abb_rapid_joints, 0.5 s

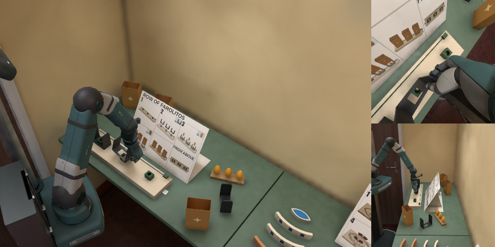R joints -36 28 124 28 104, 381 266 106, -22 56 -80, 29 -74 -60, 3, tips 15 38 124, 23 56 125, 6 56 124. Torso joints 688. Base. Camera 42 -846 1451, 35 61 -70, 88 -48 2
MoveAbsJ [-35.6,27.6,123.8,28.5,104.1], vmax, fine, tool0;
g_MoveTo 2.6;
Set_thumb [15.2,38.0,123.6];
Set_index [23.3,55.6,124.6];
Set_middle [5.8,55.7,124.4];
Set_torso [687.7];
Set_base [0.0,0.0,0.0];

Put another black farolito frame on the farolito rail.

MoveAbsJ [-33.1,27.2,124.3,28.5,101.1], vmax, fine, tool0;
g_MoveTo 0.5;
Set_thumb [16.0,41.0,122.7];
Set_index [23.9,55.1,124.8];
Set_middle [5.6,55.1,124.5];
